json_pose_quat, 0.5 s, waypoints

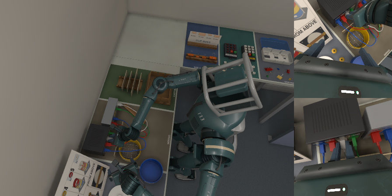R 575 149 60, 64 -3 -77, -3 -100 1, 16. L 473 314 171, 35 -46 -81, -81 -59 -1, 110. Base. Camera 354 508 1221, 4 -50 -87, -99 -15 4
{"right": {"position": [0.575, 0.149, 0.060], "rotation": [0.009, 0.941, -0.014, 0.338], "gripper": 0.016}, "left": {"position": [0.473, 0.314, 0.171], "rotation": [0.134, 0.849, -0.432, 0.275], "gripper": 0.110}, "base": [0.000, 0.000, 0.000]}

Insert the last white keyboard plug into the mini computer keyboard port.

{"right": {"position": [0.586, 0.148, 0.058], "rotation": [0.007, 0.939, -0.013, 0.343], "gripper": 0.000}, "left": {"position": [0.474, 0.315, 0.170], "rotation": [0.135, 0.849, -0.431, 0.274]}}
